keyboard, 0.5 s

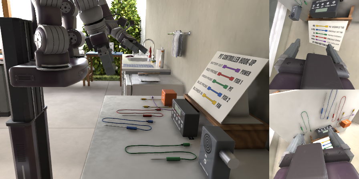R -84 98 697, 28 91 30, -13 -27 95, 94. L 31 68 1057, 72 50 -48, 50 11 86, 94. Base. Camera 444, 1 26 97, 100 -3 0

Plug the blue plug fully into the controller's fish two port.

R> a1 f21 w1 L> f21 w1
